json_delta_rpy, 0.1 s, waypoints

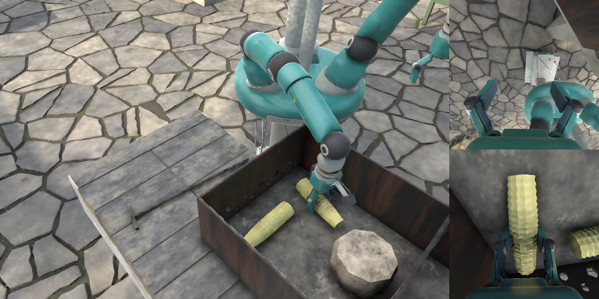R 625 14 24, 0 0 -100, 55 -84 0, 41. L 419 290 321, 0 0 -100, 0 -100 0, 96. Camera 1269 -205 864, -71 -6 -70, -8 100 -1

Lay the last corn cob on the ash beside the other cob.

{"right": {"position": {"x": -0.4, "y": 0.2, "z": -1.4}, "grip": 0.60}, "left": {"position": {"x": 0.1, "y": 0.0, "z": 0.0}}}
